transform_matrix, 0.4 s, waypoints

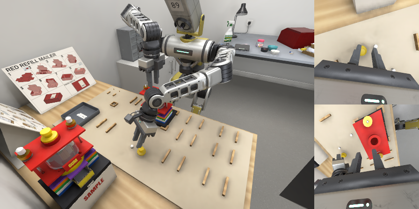R 453 10 1066, 0 0 -100, -99 17 0, 30. L 656 54 903, 36 -21 -91, -49 -87 0, 30. Base. Camera 930 336 1398, -66 -43 -62, -52 85 -3
right matrix: -0.165 -0.986 0.002 0.453 -0.986 0.165 0.001 0.010 -0.002 -0.002 -1.000 1.066; gripper: 0.030
left matrix: 0.790 -0.495 0.363 0.656 -0.449 -0.869 -0.208 0.054 0.418 0.002 -0.908 0.903; gripper: 0.030
base: 0.000 0.000 0.000

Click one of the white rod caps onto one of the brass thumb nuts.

right matrix: -0.227 -0.974 -0.001 0.510 -0.974 0.227 -0.001 -0.086 0.001 0.001 -1.000 1.013
left matrix: 0.789 -0.494 0.365 0.655 -0.447 -0.870 -0.209 0.010 0.420 0.002 -0.907 0.872
